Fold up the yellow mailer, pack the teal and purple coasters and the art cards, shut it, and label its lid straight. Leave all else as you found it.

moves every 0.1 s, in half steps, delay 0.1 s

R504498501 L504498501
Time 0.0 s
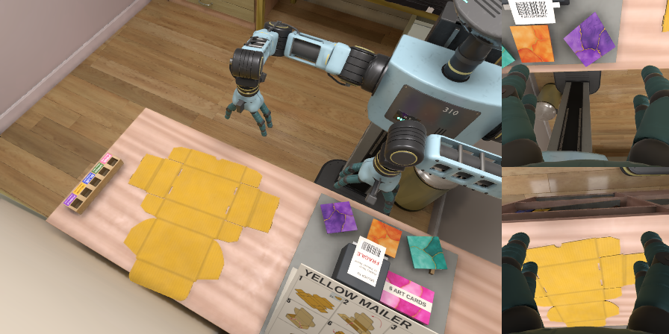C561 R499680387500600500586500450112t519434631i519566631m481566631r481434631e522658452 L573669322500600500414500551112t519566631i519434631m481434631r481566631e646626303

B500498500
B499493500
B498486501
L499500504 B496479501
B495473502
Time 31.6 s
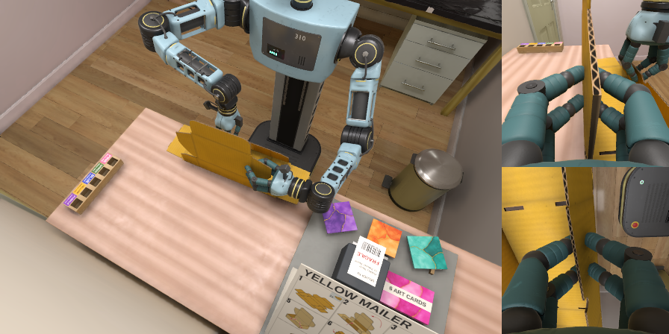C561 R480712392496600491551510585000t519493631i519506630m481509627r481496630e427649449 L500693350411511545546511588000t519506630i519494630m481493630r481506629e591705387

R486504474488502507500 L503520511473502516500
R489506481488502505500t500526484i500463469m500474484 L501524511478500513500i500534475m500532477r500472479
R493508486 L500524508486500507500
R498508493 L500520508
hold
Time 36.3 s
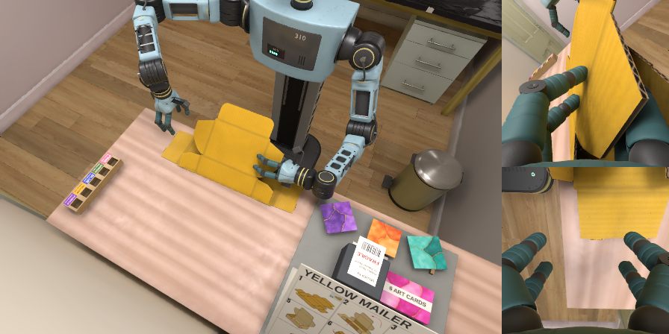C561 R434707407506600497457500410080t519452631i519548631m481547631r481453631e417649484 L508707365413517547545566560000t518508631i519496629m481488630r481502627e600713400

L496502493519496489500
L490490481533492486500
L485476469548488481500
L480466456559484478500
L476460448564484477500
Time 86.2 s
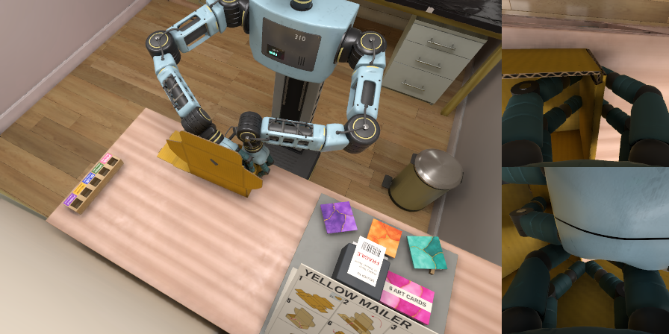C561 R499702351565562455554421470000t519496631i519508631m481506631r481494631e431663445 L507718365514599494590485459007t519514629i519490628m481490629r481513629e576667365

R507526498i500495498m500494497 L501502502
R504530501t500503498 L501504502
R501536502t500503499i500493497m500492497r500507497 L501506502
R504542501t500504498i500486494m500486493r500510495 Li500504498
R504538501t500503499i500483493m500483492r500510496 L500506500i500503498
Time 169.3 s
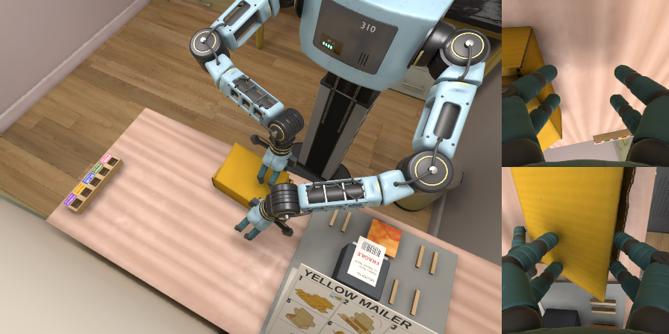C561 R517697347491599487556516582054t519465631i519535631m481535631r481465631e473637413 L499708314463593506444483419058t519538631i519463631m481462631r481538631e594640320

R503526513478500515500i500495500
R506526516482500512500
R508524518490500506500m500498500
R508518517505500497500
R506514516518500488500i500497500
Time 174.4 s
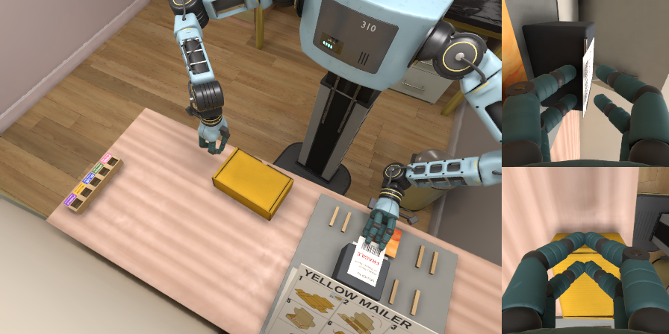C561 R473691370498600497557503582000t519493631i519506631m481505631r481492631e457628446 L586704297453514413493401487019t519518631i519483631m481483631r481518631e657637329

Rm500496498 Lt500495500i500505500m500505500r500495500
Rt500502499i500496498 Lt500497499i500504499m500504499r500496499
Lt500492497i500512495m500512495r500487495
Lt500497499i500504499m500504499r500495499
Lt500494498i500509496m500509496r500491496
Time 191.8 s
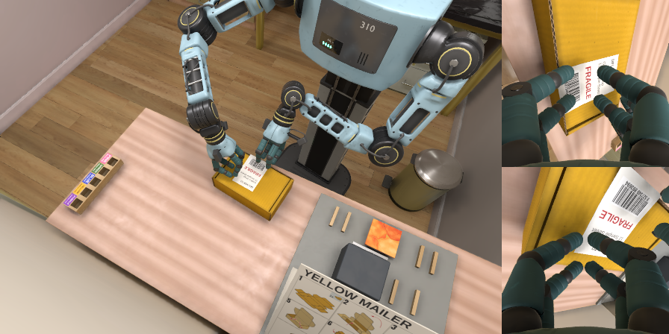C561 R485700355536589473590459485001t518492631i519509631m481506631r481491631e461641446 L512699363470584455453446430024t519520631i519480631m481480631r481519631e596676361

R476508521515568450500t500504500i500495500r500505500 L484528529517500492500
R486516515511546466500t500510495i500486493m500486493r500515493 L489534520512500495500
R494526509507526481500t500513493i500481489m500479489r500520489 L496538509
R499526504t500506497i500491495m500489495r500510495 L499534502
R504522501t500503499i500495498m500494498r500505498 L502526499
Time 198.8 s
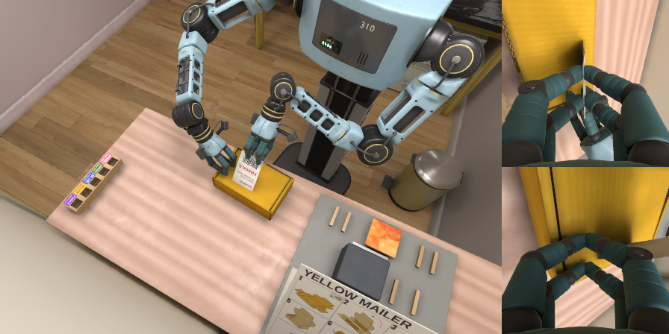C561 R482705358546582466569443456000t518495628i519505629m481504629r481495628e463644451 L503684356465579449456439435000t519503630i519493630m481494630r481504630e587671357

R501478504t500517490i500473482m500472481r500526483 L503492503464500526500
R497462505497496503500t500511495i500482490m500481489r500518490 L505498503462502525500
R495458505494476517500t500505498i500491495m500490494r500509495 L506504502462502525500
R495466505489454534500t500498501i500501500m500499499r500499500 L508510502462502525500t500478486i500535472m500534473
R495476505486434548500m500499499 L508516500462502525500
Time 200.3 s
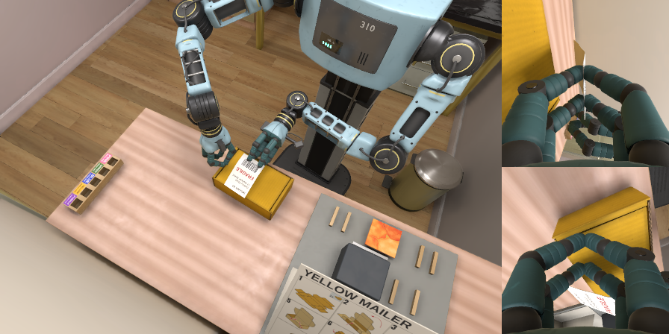C561 R477694361507599491576500565000t519493629i519506628m481505629r481492628e460633440 L504688355442523422486403481000t519503630i519493630m481494630r481504630e597673351

R498490501510454519500
R501494502505474512500t500510495i500486493m500486492r500514493
R502496501t500519489i500473482m500472481r500528482
R501498502501496502500t500522486i500469476m500469475r500532476
R502498501t500515491i500477484m500476483r500524484
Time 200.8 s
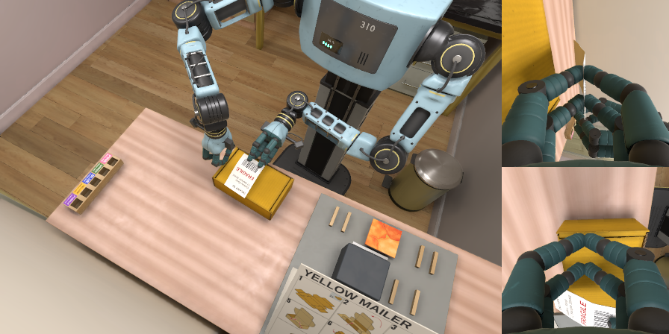C561 R476693361498600497557504582000t519494628i519504628m481504628r481494628e460632437 L504688355442523422486403481000t519503630i519493630m481494630r481504630e597673351

Rt500509495i500486491m500485490r500515491
Rt500502499i500495497m500494497r500506497
Rt500496502i500504501m500503501r500497501
Ri500504502m500503501r500497501
hold
Rt500504498i500494497m500495497r500505497
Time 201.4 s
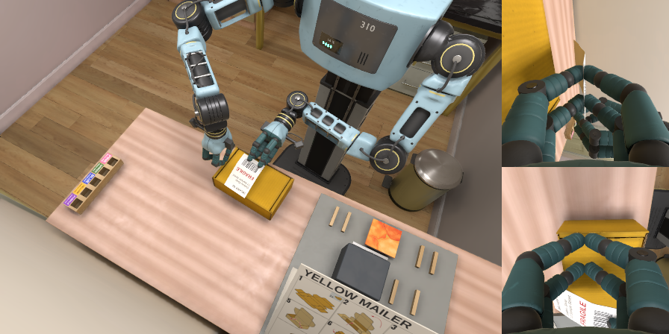C561 R476693361498600497557503582001t519491629i519508629m481507629r481491629e460632437 L504688355442523422486403481000t519503630i519493630m481494630r481504630e597673351

Rt500515492i500479487m500480487r500520488
Rt500523486i500468476m500469476r500531477
Rt500519489i500473481m500474480r500526481
Rt500512494i500481489m500482489r500518489
Rt500506498i500490495m500491495r500509495
Rt500499501i500499500m500500501r500499500
Rt500497502i500504502m500504502r500496502
Rt500497501
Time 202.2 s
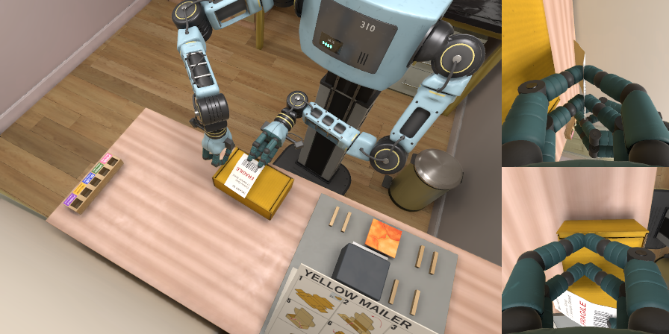C561 R476693361498600497557503582000t519493629i519506628m481505628r481492627e460632437 L504688355442523422486403481000t519503630i519493630m481494630r481504630e597673351

Ri500502501
Rt500509495i500486493m500487493r500514493
Rt500520489i500473482m500473482r500528483
Rt500522486i500469476m500469476r500531477
Rt500516491i500477484m500477484r500523485
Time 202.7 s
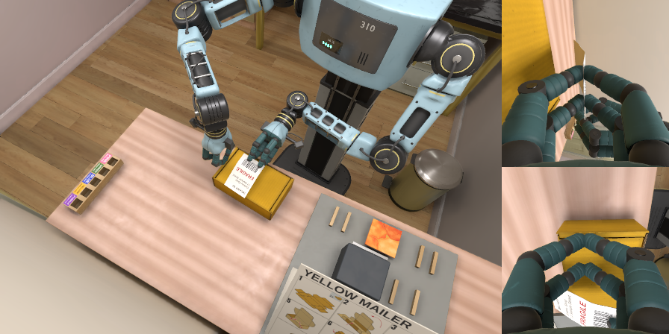C561 R476693361498600497557503582000t519494628i519505627m481504627r481493627e460632437 L504688355442523422486403481000t519503630i519493630m481494630r481504630e597673351

Rt500509495i500486491m500485491r500514492
Rt500502499i500495497m500494497r500505497
Rt500496502i500504502m500504502r500496502 Lt500479487i500536472m500535473
Rr500496502
hold
Rt500509496i500487493m500487493r500513493
Rt500520489i500473482m500473481r500528482
Rt500522485i500469476m500469475r500531476
Rt500515491i500478484m500477484r500523485
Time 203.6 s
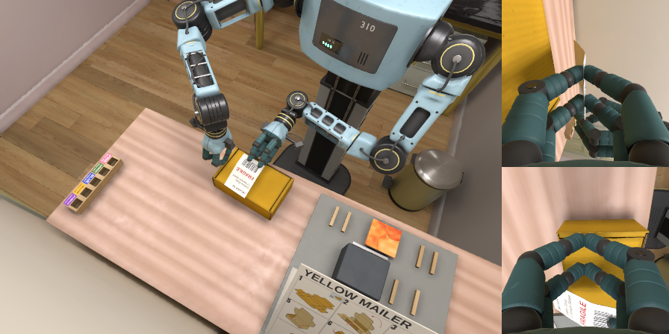C561 R476693361498600497557503582000t519494628i519504627m481504627r481494627e460632437 L504688355442523422486403481000t519503630i519493630m481494630r481504630e597673351

Rt500509496i500486492m500486492r500514492
Rt500502499i500495497m500495497r500505497 L503500503
R505500497t500496502i500504502m500504502r500496502 L504504507500498500500
R506500493i500504502 L507510512
R510500486 L510514519500496500500
R513500481500498500500t500508496i500489494m500488494r500512494 L511520521
R518502472t500519489i500474483m500474483r500526483 L513524522
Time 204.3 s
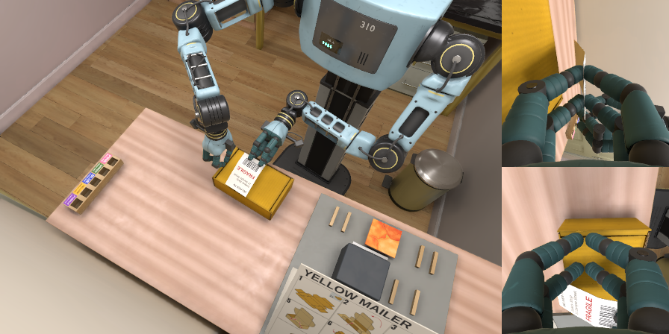C561 R477693359498600497556503582000t519492629i519506628m481506628r481492628e461632435 L505690357443523421486403481000t519503630i519493630m481494630r481504630e597674354

R523504467t500522485i500469476m500469475r500531476 L513528520
R531506460t500516491i500477484m500476483r500524484 L514530518
R538506458t500509495i500486491m500485490r500515491 L511530513
R545508454t500503499i500495497m500494497r500506497 L510528511
R551512453t500496502i500504502m500504502r500496502 L506526508
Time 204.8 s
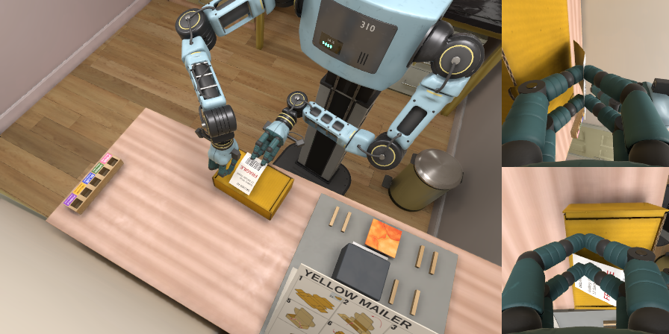C561 R483694351498600498556503583000t519494628i519505627m481504627r481493627e464634426 L507696360443523421487403481000t519503630i519493630m481494630r481504630e598675356

R560514453t500496502i500504502 L505520505
R560516460
R555516471498498499500t500508496i500489494m500488494r500512494
R544520482t500519490i500474484m500474483r500526484
R527526491t500522486i500469477m500469476r500531477
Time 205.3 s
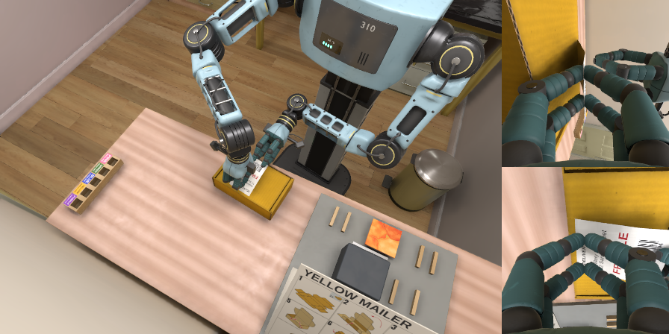C561 R493698344498600497556503583000t519494628i519505627m481504627r481493627e470636418 L507698361443523421487403481000t519503630i519493630m481494630r481504630e598675357

R515534498t500516491i500477484m500476483r500524484
R506538502t500509495i500486491m500485490r500515491
R502536501t500503499i500495497m500494497r500506497 L502500501
R502530501t500496502i500504502m500504502r500497502
R502520501t500496502i500505502r500496502e503502497
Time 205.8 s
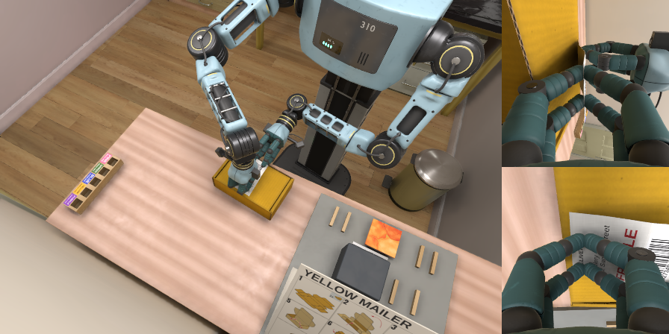C561 R494705343498600497555503583000t519493629i519506627m481505628r481492628e472639417 L507699361443524421486403481000t519503630i519493630m481494630r481504630e598675357

Rm500503501r500497501
R501506502t500507497i500489495m500489494r500512494
Rt500517490i500475484m500475483r500527483
Rt500523486i500469477m500469476r500533476
Rt500522487i500471478m500469477
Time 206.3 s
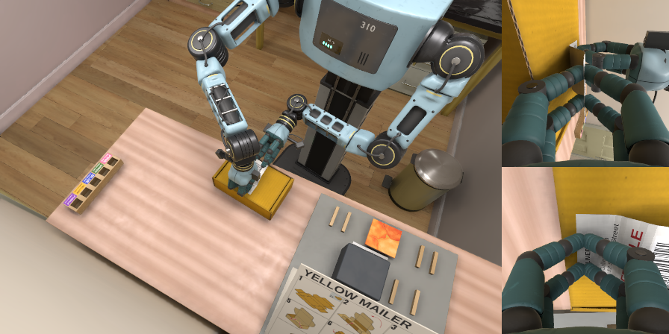C561 R494705343498600497555504583000t518494627i519504627m481503627r481494627e472639416 L507699361443524421486403481000t519503630i519494630m481494630r481504630e598675357

Rt500522488i500470479r500532478
Rt500522488m500469478
Rt500523487m500469477r500533477 Lt500483490i500530478m500530479r500471479
Ri500469478m500468477 Lt500493497i500513494m500512494r500488494
Ri500469477m500468476 Lt500501500i500499500m500499500r500501500
Rr500534476 Lt500503500i500497500m500497500r500503500
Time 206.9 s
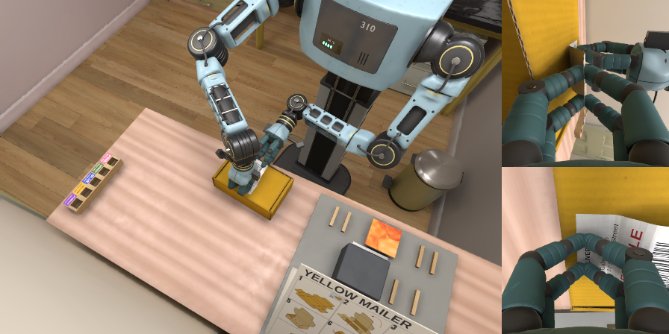C561 R494705343498600497555504583000t518494628i519504628m481503628r481494629e472639417 L507699361443524421486403481000t519505631i519493631m481493630r481505631e598675357

Rt500524486i500468476m500467475 Lt500504500i500495500m500496500r500504500
Lt500512500i500489500m500489500r500511500
R501506502502500501500r500535475 Lt500510500i500488500
Ri500467476 Lt500507500i500489500m500495500
Rm500466474 Li500492500r500503500
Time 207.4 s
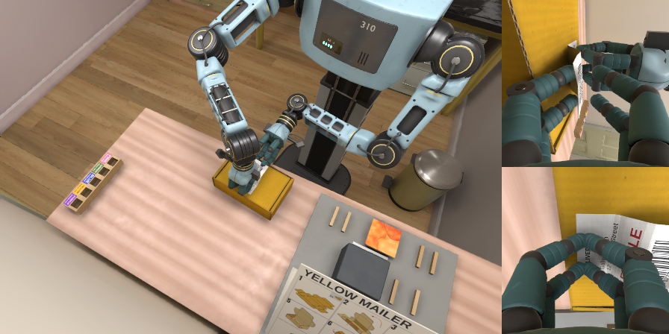C561 R494705343498600497555504583000t518495629i519504629m481503629r481494629e472639416 L507698361443523421486403481019t519516630i519481631m481482631r481516631e598675357

hold
L502500501m500501500
hold
Li500499501m500501501
L505500505i500500501
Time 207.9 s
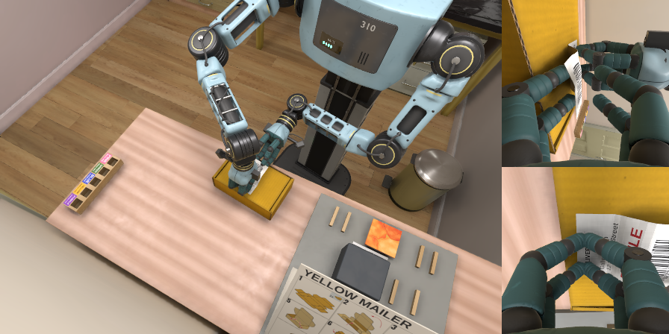C561 R494705343498600497555504583000t518495629i519504629m481503629r481494629e472639416 L507699361443523421486403481023t519517631i519477631m481482631r481517631e598675357

L508500510i500501501
L511500515i500502501
L512500518i500502500
L512502518i500502500m500500499
L512502518i500503499
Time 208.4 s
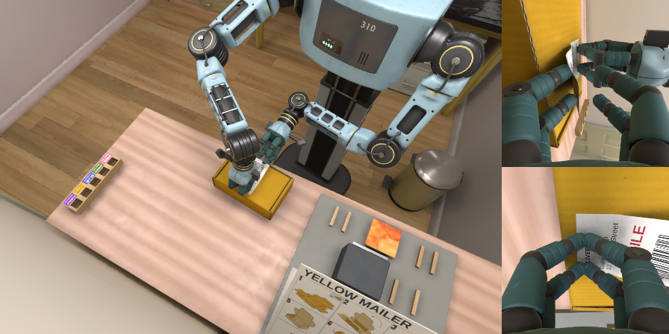C561 R494705343498600497555504583000t518495629i519504629m481503629r481494629e472639416 L509699363443523421487403481023t519517631i519477632m481483632r481517631e598676358

L515500520
L521498524i500506498
L530492526
R501506502 L541488527502498499500i500504499
Rt500524485 L554480514505498495500
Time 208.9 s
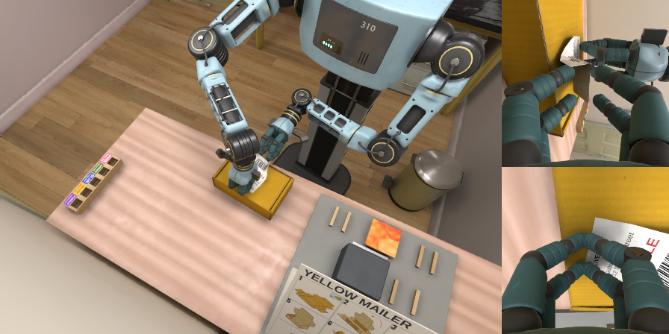C561 R495705343498600497555504583000t518495629i519504629m481503629r481494630e472639416 L513698368443524421486403481018t519517631i519482631m481483631r481517631e600677360

L564474500508498494500e552506484
L568468485510500492500e567506482
L568468478510500494500t500506500i500494500m500495500r500506500e569502481
L555472477507500496500t500516500i500481500m500484500r500516500e560500484
L541480484505498497500i500478499e545500493
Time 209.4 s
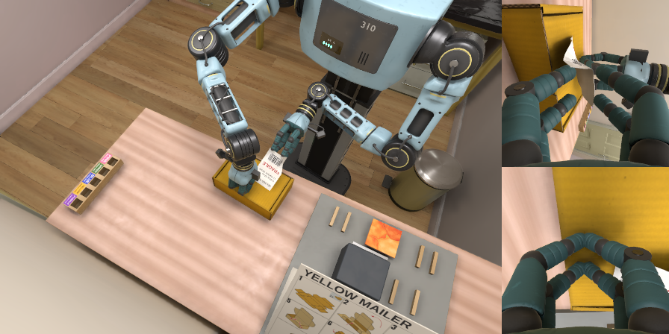C561 R495705343498600497555504583000t518495629i519504629m481503629r481494630e472639416 L526693366444531423482405474030t519523631i519477631m481478631r481522631e612678356

L523486490t500510500i500480499e527502499
Li500486499
Li500492499r500502500
L502500499500500500500i500497500
Li500501500
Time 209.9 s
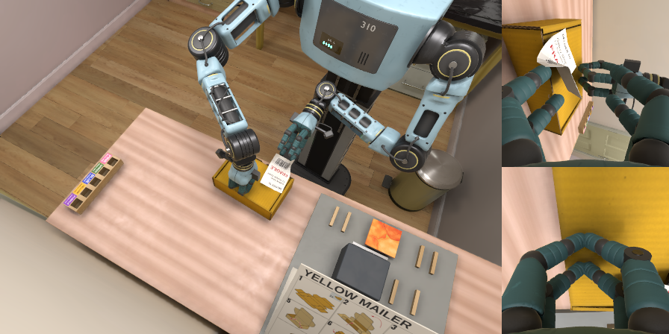C561 R495705343498600497555504583000t518495629i519504629m481503629r481494630e472639416 L528691364445533423481406473060t519533631i519457630m481467631r481532631e616678356

Li500503500
Li500504501
R501496502 L500494500i500505501
R501484502 L500490500i500505501
R501472502i500467475 L500478500i500505501
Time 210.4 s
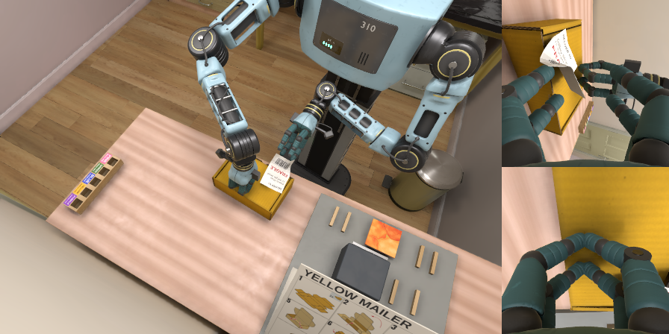C561 R495705343498600497555503583000t518495629i519504629m481503629r481493630e471639416 L528691364445533423481406473055t519533631i519462631m481467631r481533631e616678356

R499464504 L500468500e500502506
R482462522t500516491i500476484m500476483r500526483 L498462499i500503500e500502508
R457466545t500498499i500498497m500498497r500504496 L494460498e502504515
R438468563t500484502i500517502m500518502r500486501 L486466496500502500500e500504516
R428470570t500483501i500520502m500520501r500483501 L478472496500504500500e497506518
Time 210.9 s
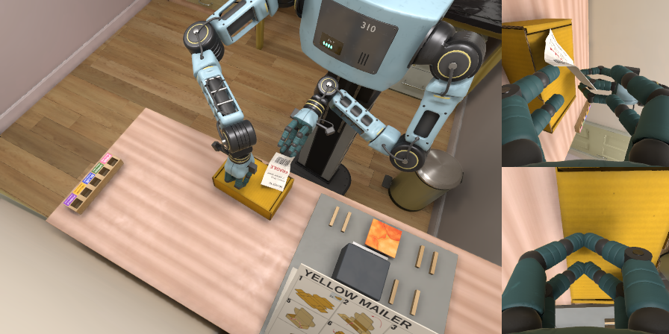C561 R489698348498600497555504583001t518490630i519507629m481507629r481491629e467635422 L527684364444533424481406473051t519533631i519466631m481467631r481533631e616678358

R428470572m500517502 L470480496500506500500
R433474567 L464488495500506500500
R447478554m500504500 L460494494498508499500
R461484539 L458498493499508502500
R478490523 L456498493499508502500
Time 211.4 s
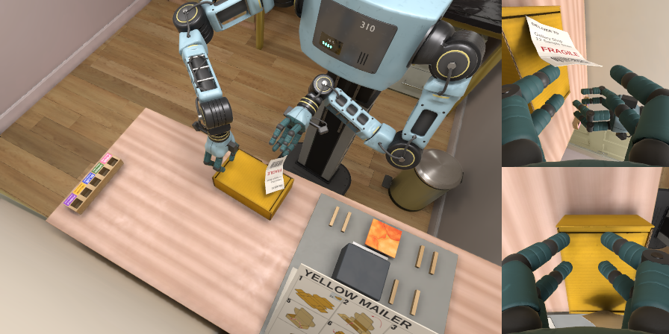C561 R477693360498600497555504583031t518477631i519524631m481524631r481476631e460632436 L520682363441533426480406474051t519533631i519466631m481467631r481533631e612679359

L456500493500508500500
L456498493500508500500i500499500
L456498495500510500500
L460498494
L464498497500508500500
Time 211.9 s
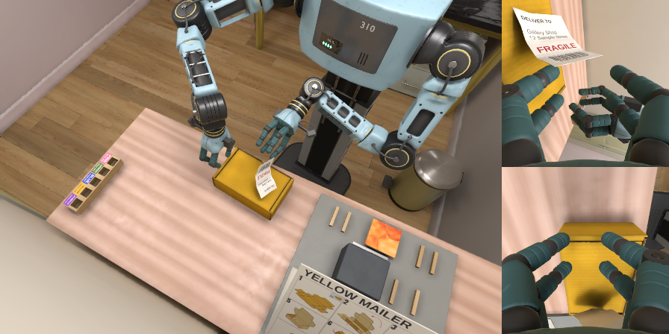C561 R475693362498600497555503583032t518476631i519524631m481524631r481476631e460632438 L510682361438533429478406475051t519533631i519465631m481467631r481533631e607678358

L474498497500506500500
R504498501 L482498497
hold
L496500499
L500500500
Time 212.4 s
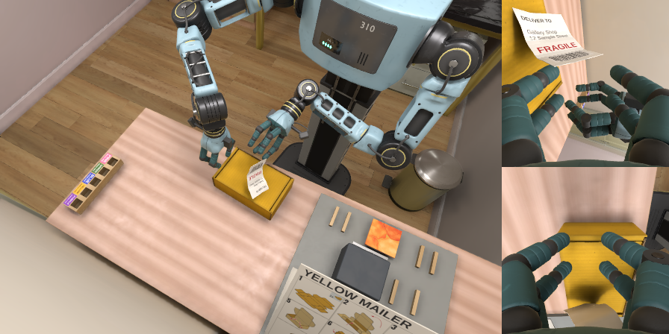C561 R475693362498600497555503583032t518476631i519524631m481524631r481476631e460632438 L506682361436533431477406476051t519533631i519465631m481467631r481533631e605678358

hold
hold
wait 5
L504494501
L504486501
L504472499
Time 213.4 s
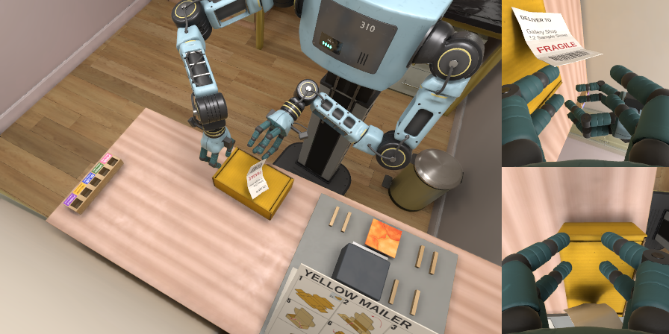C561 R475693362498600497555503583032t518476631i519524631m481524631r481476631e460632438 L506681361436533431477406476052t519533631i519465631m481467631r481533631e604677358

L507462498500502500500
L507458498498504499500
L507462496495510497500
L507470496489516493500
L507480496486522490500i500499501
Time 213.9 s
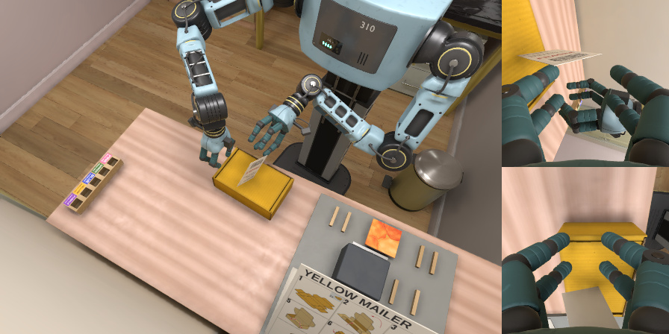C561 R475693362498600497555503583032t518476631i519524631m481524631r481476631e460632438 L507674360433533433475406479052t519533631i519465631m481467631r481533631e604677355

L507492496481528487500
L505498495479532486500
L505502495477536484500
L505506495475538483500
L505506495475538483500i500501499
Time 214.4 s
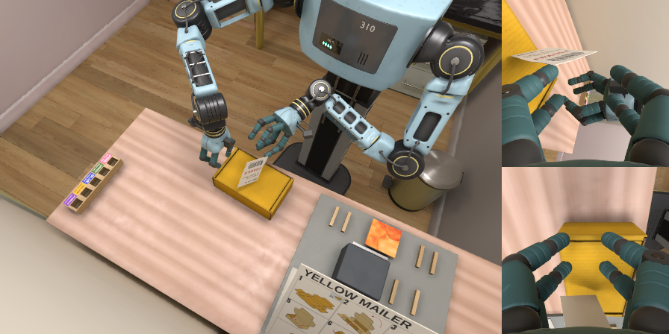C561 R475693362498600497555503583032t518476631i519524631m481524631r481476631e460632438 L507673359423531444463407499053t519533631i519464632m481467631r481533631e610673346

L505504495475538483500
L505504495475536483500
L505504495475536483500
L506506493476536481500
L506504493478538482500
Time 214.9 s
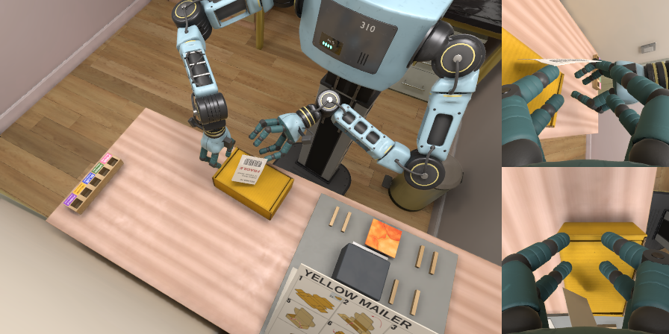C561 R475693362498600497555503583032t518476631i519524631m481524631r481476631e460632438 L508675359415533459455414525052t519533631i519465631m481467631r481533631e615666336

L506504493478538482500
L505504495477538484500
L505504495475538483500
L503504495475538483500
L503504495476538481500
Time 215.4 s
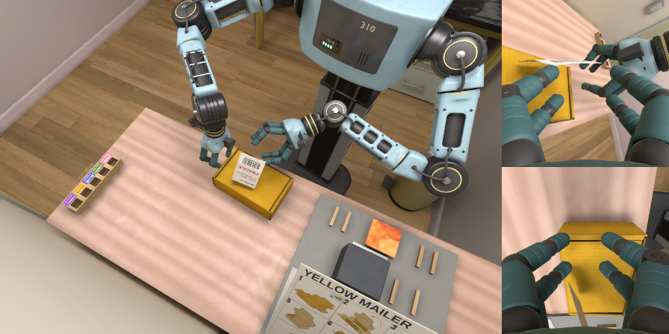C561 R475693362498600497555503583032t518476631i519524631m481524631r481476631e460632438 L508676358410538476456426550052t519533631i519465631m481467631r481533631e619657326

L503504495478538482500
L503504495478536482500e501434457
L503504497477536484500e493424457
L503502497479532484500e486422459
L503502497483526487500e482424464
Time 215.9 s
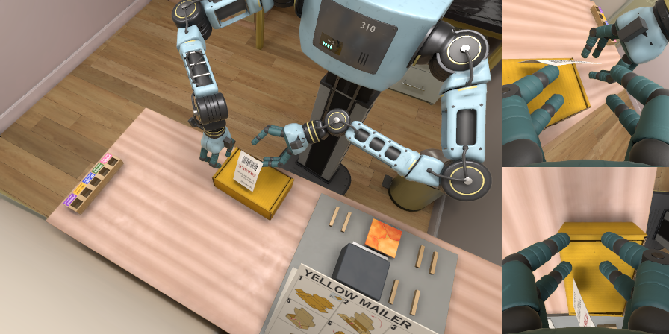C561 R475693362498600497555503583032t518476631i519524631m481524631r481476631e460632438 L508677357411546492463441571052t519533631i519465631m481467631r481533631e619644318

L503502497488520491500
L502502499491514494500e486454482
hold
hold
hold
